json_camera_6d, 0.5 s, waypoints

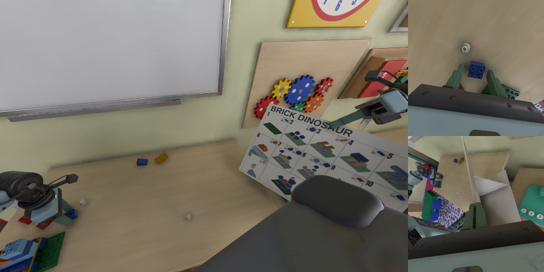R 400 -35 417, -72 46 52, 56 -6 83, 3. L -499 289 498, 1 76 65, 64 49 -59, 51. Base. Camera 564, 0 -76 -65
{"right": {"position": [0.400, -0.035, 0.417], "rotation": [-0.406, -0.888, 0.214, 0.559, -0.055, 0.828], "gripper": 0.003}, "left": {"position": [-0.499, 0.289, 0.498], "rotation": [0.769, -0.419, 0.483, 0.639, 0.494, -0.590], "gripper": 0.051}, "base": [0.000, 0.000, 0.000]}

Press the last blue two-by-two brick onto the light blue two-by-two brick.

{"right": {"position": [0.400, -0.035, 0.416], "rotation": [-0.404, -0.889, 0.217, 0.557, -0.051, 0.829], "gripper": 0.000}, "left": {"position": [-0.499, 0.289, 0.498], "rotation": [0.769, -0.419, 0.483, 0.639, 0.493, -0.590], "gripper": 0.000}, "base": [0.000, 0.000, 0.000]}
